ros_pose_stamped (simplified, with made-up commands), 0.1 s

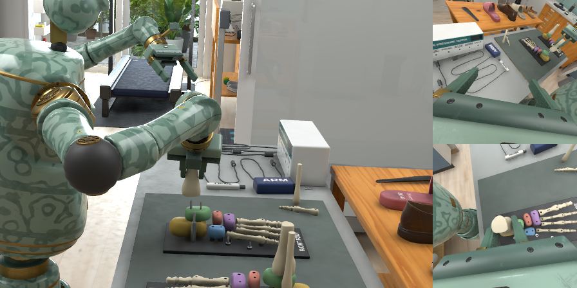R 360 -251 171, 15 59 -79, 96 -28 -3, 29. L 462 284 279, 38 -73 -57, -86 -51 9, 110. Base. Camera -12 -1537 635, 30 91 -28, 95 -30 6
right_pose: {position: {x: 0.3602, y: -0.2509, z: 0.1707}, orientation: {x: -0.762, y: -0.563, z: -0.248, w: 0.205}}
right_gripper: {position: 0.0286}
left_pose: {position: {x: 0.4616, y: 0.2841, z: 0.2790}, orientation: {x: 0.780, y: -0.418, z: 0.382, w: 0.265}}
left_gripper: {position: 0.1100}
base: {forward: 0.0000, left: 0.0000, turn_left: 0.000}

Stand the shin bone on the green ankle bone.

right_pose: {position: {x: 0.3707, y: -0.2528, z: 0.1673}, orientation: {x: -0.766, y: -0.556, z: -0.241, w: 0.213}}
right_gripper: {position: 0.0229}
left_pose: {position: {x: 0.4618, y: 0.2841, z: 0.2785}, orientation: {x: 0.780, y: -0.418, z: 0.382, w: 0.265}}
